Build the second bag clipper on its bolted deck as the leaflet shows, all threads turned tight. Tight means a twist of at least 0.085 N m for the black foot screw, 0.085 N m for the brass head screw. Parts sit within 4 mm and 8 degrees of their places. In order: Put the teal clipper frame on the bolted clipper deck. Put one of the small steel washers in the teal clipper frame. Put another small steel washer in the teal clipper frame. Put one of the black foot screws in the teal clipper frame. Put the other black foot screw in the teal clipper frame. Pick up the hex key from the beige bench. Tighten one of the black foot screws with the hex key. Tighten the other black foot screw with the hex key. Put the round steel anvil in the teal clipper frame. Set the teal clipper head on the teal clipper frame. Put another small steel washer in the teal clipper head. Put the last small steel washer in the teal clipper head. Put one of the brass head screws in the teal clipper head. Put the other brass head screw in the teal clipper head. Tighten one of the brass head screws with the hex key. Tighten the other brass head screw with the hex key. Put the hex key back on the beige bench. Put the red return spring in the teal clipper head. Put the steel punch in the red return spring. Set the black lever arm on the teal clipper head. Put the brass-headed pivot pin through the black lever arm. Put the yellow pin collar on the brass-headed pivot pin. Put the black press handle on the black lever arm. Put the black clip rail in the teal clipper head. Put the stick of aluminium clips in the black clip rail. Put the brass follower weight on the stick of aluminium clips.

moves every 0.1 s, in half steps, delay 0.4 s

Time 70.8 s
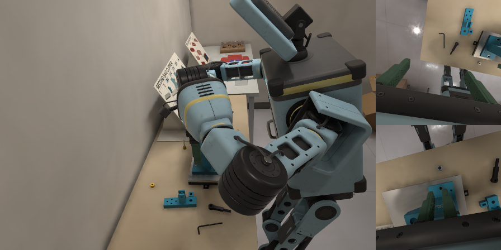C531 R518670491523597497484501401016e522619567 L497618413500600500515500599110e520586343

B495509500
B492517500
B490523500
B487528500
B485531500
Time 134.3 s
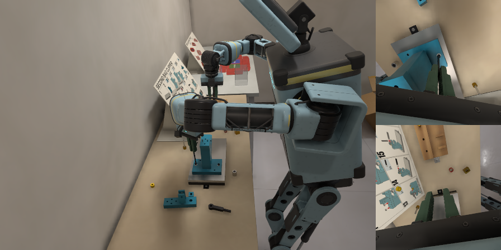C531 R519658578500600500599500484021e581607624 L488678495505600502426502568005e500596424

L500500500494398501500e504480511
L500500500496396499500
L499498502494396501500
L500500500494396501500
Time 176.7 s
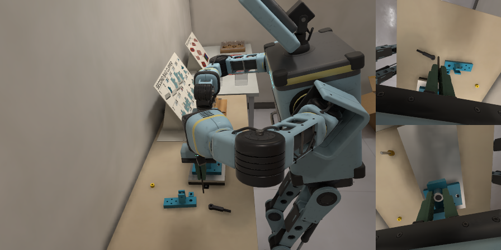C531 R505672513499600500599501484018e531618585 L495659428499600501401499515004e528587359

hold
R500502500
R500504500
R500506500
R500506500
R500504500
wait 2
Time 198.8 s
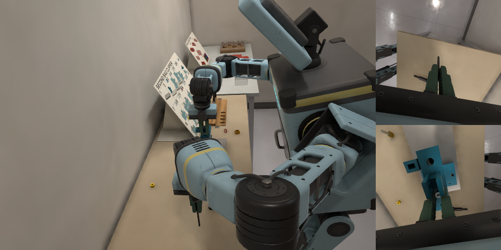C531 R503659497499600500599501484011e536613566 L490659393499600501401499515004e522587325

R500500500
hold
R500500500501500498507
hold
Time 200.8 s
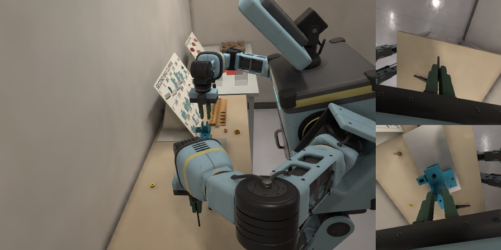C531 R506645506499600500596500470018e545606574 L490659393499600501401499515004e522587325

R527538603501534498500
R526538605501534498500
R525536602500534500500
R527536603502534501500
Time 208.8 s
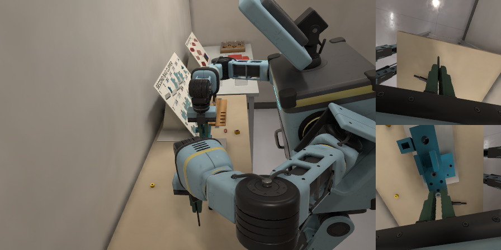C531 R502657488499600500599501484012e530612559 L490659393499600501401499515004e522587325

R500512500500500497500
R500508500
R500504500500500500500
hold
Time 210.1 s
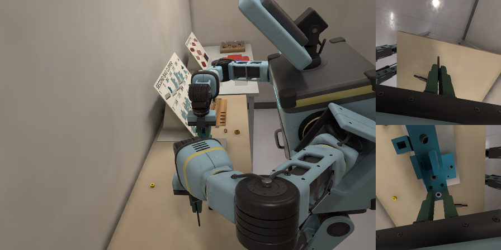C531 R502661488500600500599500484018e531614559 L490659393499600501401499515004e522587325

R500466500
R500452500
R500448503e497466500
R502448514
R503454532500498500500
R504470564500494500500
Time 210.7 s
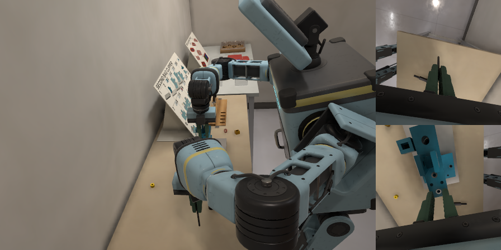C531 R502656488500600500599500484018e530612559 L490659394499600501401499515004e522587325

R507488590500490500500
R509504604500488500500
R512514607501488498500
R513526605501490498500
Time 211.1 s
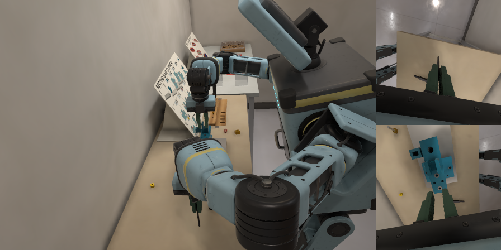C531 R502646493500600500599500485018e532606561 L490659393499600501401499515004e522587325

R515532602500490500500
R517536601500490500500
R517538601500490500500
R515538599500490500500e579502532
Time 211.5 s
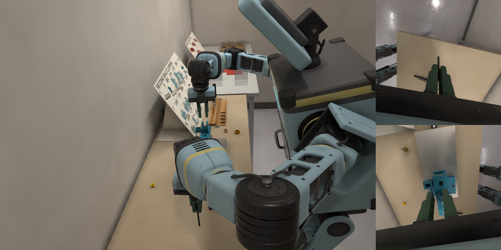C531 R504647516500600500600500493018e546607575 L490659394499600501401499515004e522587325

R515538599502490501500e575498527
R517538601502488501500
R517540601500488500500
R515536599500490500500
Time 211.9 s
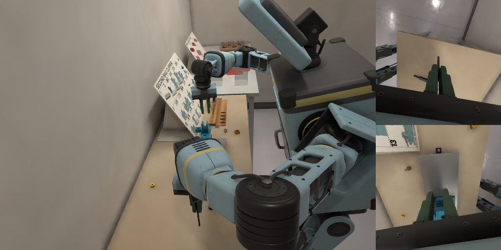C531 R507654534500600499600500500018e564610585 L490659393499600501401499515004e522587325

R517538601501490498500
R517538601500490500500
R517538601502490501500
R517538601502490501500
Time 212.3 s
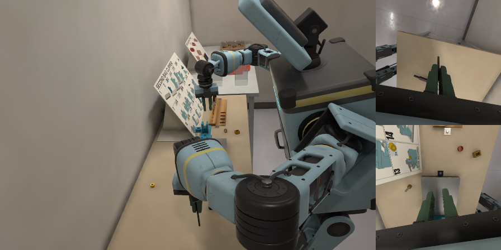C531 R510663559499600499600501509018e579610590 L490659393499600501401499515004e522587325

R517538601500488500500
R515538599500488500500
R515538599502490501500
R515536599502490501500
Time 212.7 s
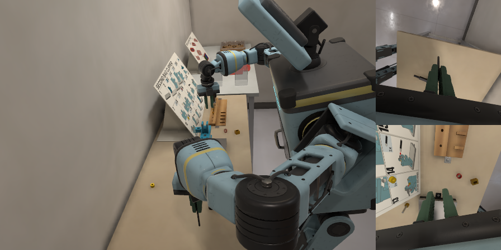C531 R513671578499600499599501516018e589611592 L490659393499600501401499515004e522587325

R517536601502490501500
R515538599500490500500
R515538596500490500500e470510497
R513542585503490500500
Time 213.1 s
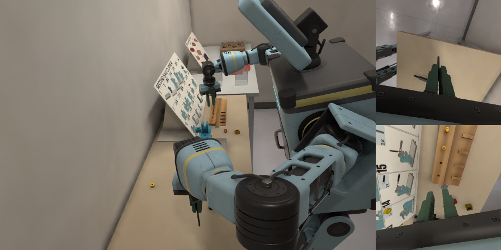C531 R517680602499600499597501525018e592611592 L490659393499600501401499515004e522587325

R510542570503492500500
R506544542
R501538516502498501500
R499522502
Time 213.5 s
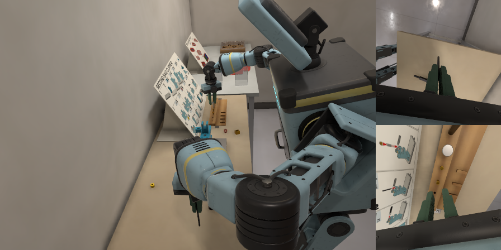C531 R520688624499600499595502532018e588614592 L490659394499600501401499515004e522587325

hold
R498500499500500500500
hold
hold
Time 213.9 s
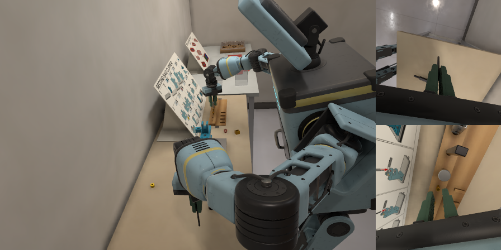C531 R521697632499600500594501535018e582618590 L490659394499600501401499515004e522587325

R500518500
R500532500
R500532500
R499522502499500502500
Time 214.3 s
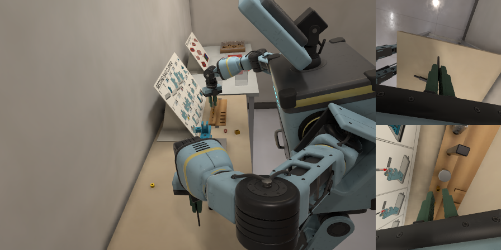C531 R521697632499600500594501535018e582618590 L490659393499600501401499515004e522587325

hold
R498502499500500500500
hold
R500500500500500500482
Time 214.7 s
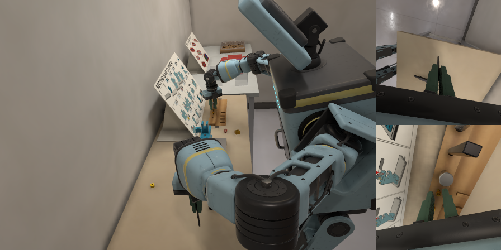C531 R521702632498600500594502535018e580620589 L490659393499600501401499515004e522587325

hold
hold
hold
hold
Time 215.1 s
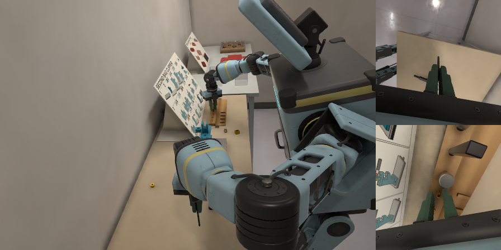C531 R520703632498600499594502535018e579621589 L490659393499600501401499515004e522587325

hold
R500484500
R500468500
R499454494
R498448486
R493446460500504500500
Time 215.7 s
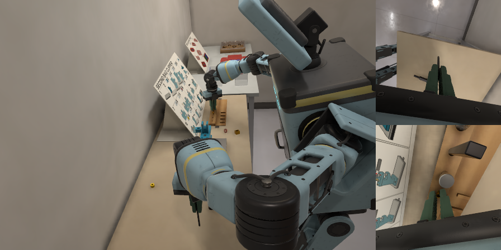C531 R520703632498600499594502535009e579621589 L490659393499600501401499515004e522587325

R490448434500508500500
R487450415500510500500
R485452404498510499500
R485454401498512499500
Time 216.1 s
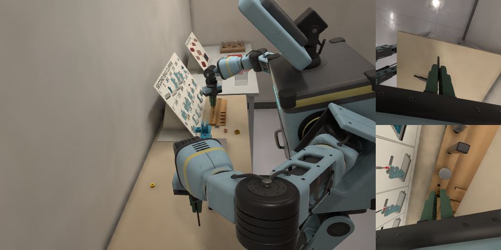C531 R520694630498600500594502535009e583617591 L490659393499600501401499515004e522587325

R484456402498512499500
R484454402498512499500
R483454399498510499500
R483454399497510500500
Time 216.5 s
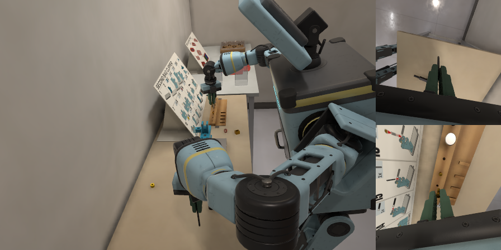C531 R518685616498600500596502529009e591612592 L490659393499600501401499515004e522587325

R482454401497510500500
R482454401500512500500e471492498
R485454401500512500500
R484452402498510499500
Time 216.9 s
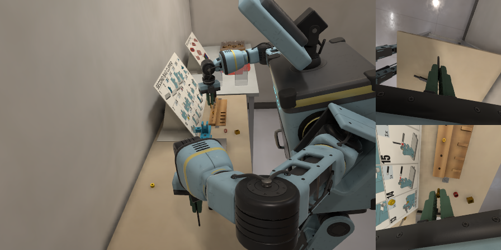C531 R515673592499600500598501520009e592610592 L490659393499600501401499515004e522587325

R484454402498510499500
R484454402498510499500
R484454402500512500500
R485454401500512500500
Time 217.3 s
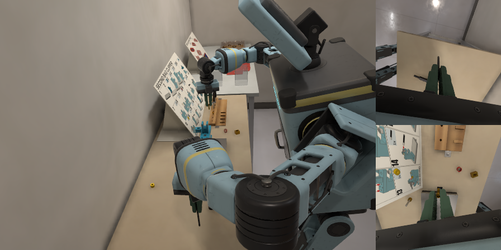C531 R512665573498600500599502513009e587609592 L490659394499600501401499515004e522587325

R484452402500510500500e425486476
R485454401498510499500e421480468
R484456402498512499500
R483456399500512500500
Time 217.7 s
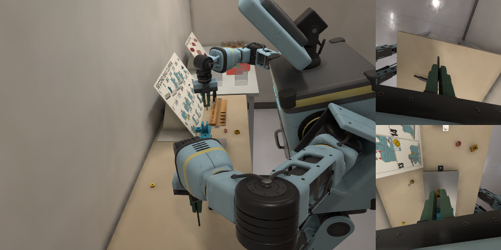C531 R509653549499600499600501504009e574609589 L490659394499600501401499515004e522587325

R486464396500510500500
R487476395500510500500
R491488396499512502500
R495512411499510502500e441494445
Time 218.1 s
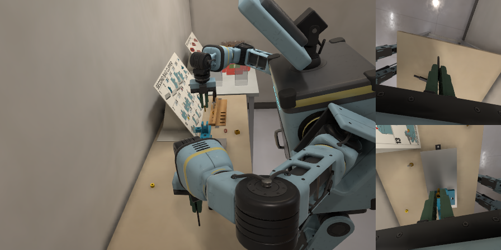C531 R506644531499600499600501497009e558605583 L490659393499600501401499515004e522587325

R496532432500508500500
R499548462498504499500
R500556487
R500554500
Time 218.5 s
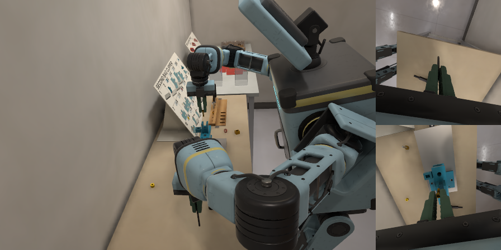C531 R503638506499600500599501487009e540603570 L490659393499600501401499515004e522587325

R500542503
R500524503
hold
hold
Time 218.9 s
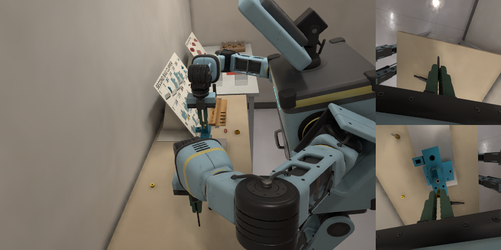C531 R503647496500600500599500484009e535606565 L490659393499600501401499515004e522587325

hold
R502506504
R501514506499500502500
R501516506
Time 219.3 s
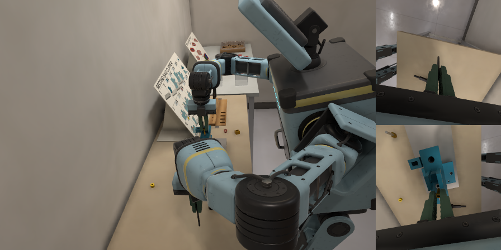C531 R503653496500600500599500484009e535609565 L490659393499600501401499515004e522587325

R502512501
R501508498
hold
R500500500
hold
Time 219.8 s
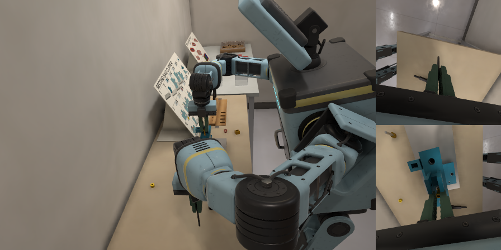C531 R503655497499600499599501484009e536610566 L490659393499600501401499515004e522587325

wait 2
R500510500
R500518500
R500520500
R500514500
R500508500
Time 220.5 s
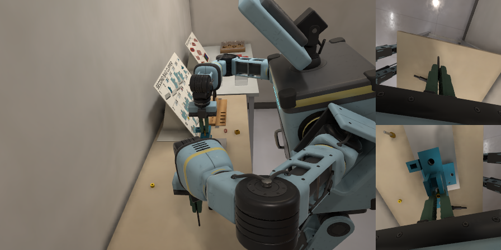C531 R503656497499600499599501484009e536611566 L490659393499600501401499515004e522587325

hold
hold
R500502500500500500510
R500502500500500500507
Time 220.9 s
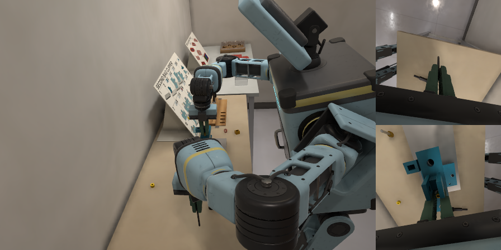C531 R503659497499600499599501484009e537613566 L490659393499600501401499515004e522587325

hold
hold
hold
hold
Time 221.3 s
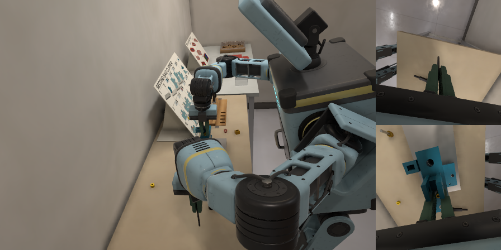C531 R503660497499600499599501484017e537613566 L490659393499600501401499515004e522587325

R498478499
R498454496
R499434494
R502428501
R504446531500496500500
R508474566500492500500e545484544
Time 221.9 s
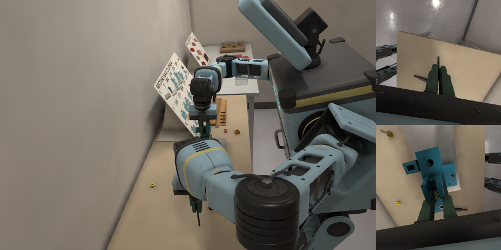C531 R503658497499600499599501484016e536612566 L490659394499600501401499515004e522587325

R512506590500488500500e566500558
R515530599501488498503e577514561
R515540602501488498500
R514544601500488500500
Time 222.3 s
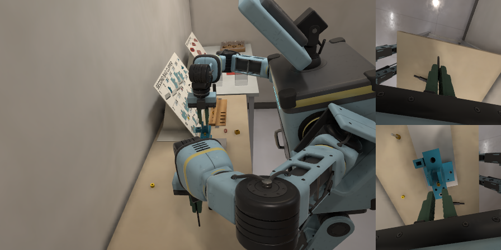C531 R503645499499600499599501485016e537606567 L490659393499600501401499515004e522587325

R515540599500488500500
R515540599500488500500
R514540601502488501500
R514540601502488501500
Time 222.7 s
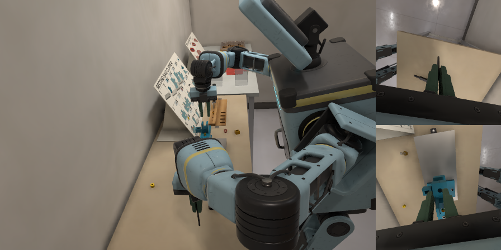C531 R506649519499600499600501494019e553608580 L490659394499600501401499515004e522587325

R515540599501488498500
R517542601501488498500
R514542601502488501500
R514540601502488501500
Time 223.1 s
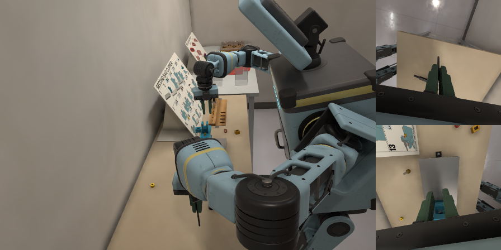C531 R509657538499600498600501502019e570611588 L490659393499600501401499515004e522587325

R514540601500488500500
R514540601500490500500
R515540599502490501500
R515540599502488501500
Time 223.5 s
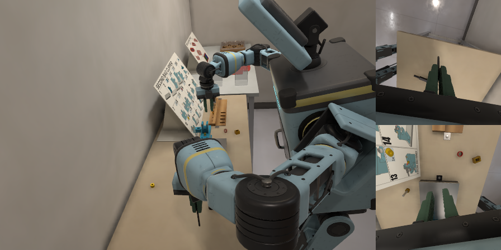C531 R512667563499600499599501512019e584611591 L490659393499600501401499515004e522587325

R515540599500488500500
R514540601500488500500
R514542601503488500500
R513542598503488500500e484504498
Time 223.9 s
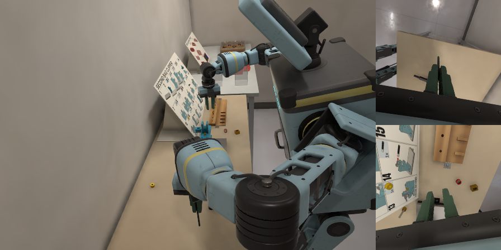C531 R514675582499600499598501519019e591611592 L490659393499600501401499515004e522587325

R512542587502488501500
R508542569502490501500
R507546540
R502538514
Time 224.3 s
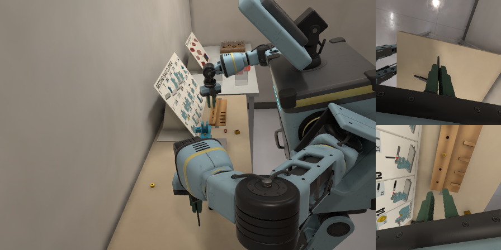C531 R517684606498600499596502529019e591613592 L490659393499600501401499515004e522587325

R500522503
hold
hold
R500518497
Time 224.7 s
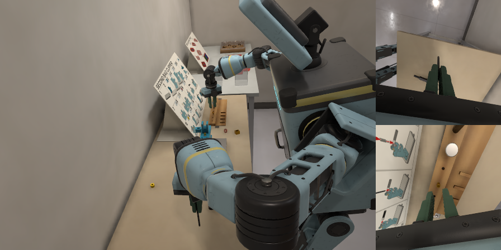C531 R519694621498600499594502535019e586615591 L490659394499600501401499515004e522587325

R500532497
R498532499
R498522499
R500512500
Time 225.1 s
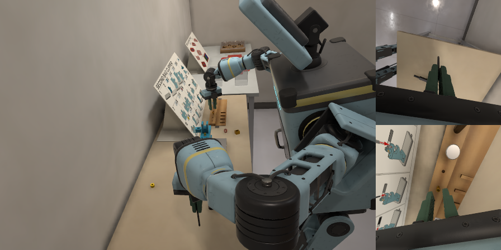C531 R519697622498600500594502535019e586616591 L490659393499600501401499515004e522587325

R500504500
hold
R500500500500500500481
hold
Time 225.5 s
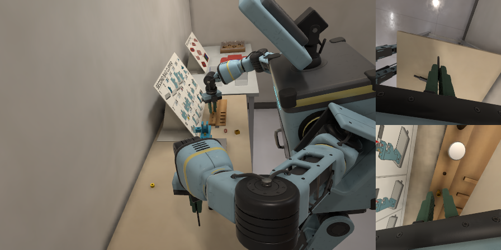C531 R519702622498600500594502535019e584618590 L490659394499600501401499515004e522587325

hold
hold
hold
hold
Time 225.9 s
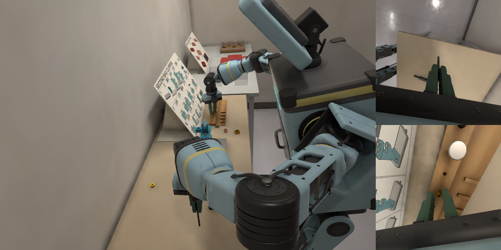C531 R519703622498600500594502535011e583619590 L490659393499600501401499515004e522587325

R500482500
R498464499
R499450494
R498448483
R493444457500504500500
R489444429500510500500
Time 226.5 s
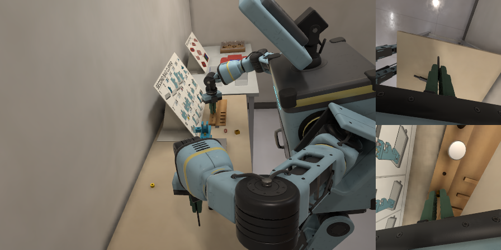C531 R519702622498600500594502535009e584618590 L490659394499600501401499515004e522587325

R488446410500512500500
R484446402498512499500
R483448399498510499500
R483448399498510499500
